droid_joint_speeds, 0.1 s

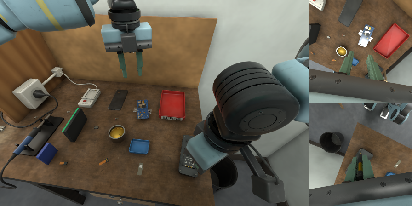R joints 151 29 -105 128 106 -75 57, 373 -87 87, -1 0 -100, -61 79 1, 12. L joints 143 25 -88 82 104 -101 79, 568 122 195, -1 0 -100, 35 -94 0, 32. Torso joints 268. Base. Head 8 45. Camera 236 11 410, 70 10 -71, 14 -99 0

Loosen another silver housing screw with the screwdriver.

[0.28, -0.03, -0.26, 0.03, 0.10, 0.28, 1.91, 1.00, 0.01, 0.00, 0.01, 0.00, 0.01, -0.01, 0.00, 0.70, -0.006, 0.000, 0.000, 0.00, 0.00, 0.00]
